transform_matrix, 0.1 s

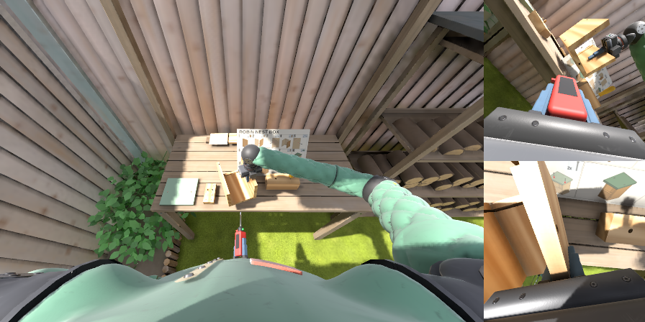R 591 -43 897, 0 -1 -100, 33 -94 1, 16. L 308 7 769, 100 1 1, 0 -71 71, 42. Base. Head 0 52. Camera 135 -1 1644, 61 0 -79, 0 -100 0
right matrix: 0.943 0.334 0.004 0.591 0.334 -0.943 -0.011 -0.043 0.000 0.012 -1.000 0.897; gripper: 0.016
left matrix: -0.010 -0.002 1.000 0.308 0.707 -0.708 0.006 0.007 0.707 0.707 0.009 0.769; gripper: 0.042
base: 0.000 0.000 0.000
head: 0.000 0.906

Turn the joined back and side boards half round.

right matrix: 0.997 0.078 0.002 0.570 0.078 -0.997 -0.003 -0.041 0.001 0.003 -1.000 0.899; gripper: 0.000
left matrix: -0.012 -0.004 1.000 0.308 0.707 -0.707 0.006 0.007 0.707 0.707 0.011 0.769; gripper: 0.032
